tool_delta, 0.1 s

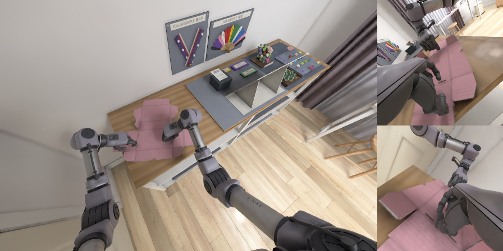R -119 693 291, -28 96 -10, -91 -29 -31, 0, tips 15 40 109, 21 50 110, 5 43 74, -11 40 66, -27 38 59. L -337 687 246, 12 99 5, -91 13 -39, 19, tips 16 -23 108, 23 -70 109, 5 -43 74, -11 -40 66, -27 -37 59. Base. Camera 1490, 0 87 49, 100 0 0

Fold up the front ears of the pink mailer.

R500500500t500503498i500496498m500500498r500500498l500500497 L498493497503501507499t500500501i500501500m500499500r500500501l500500501
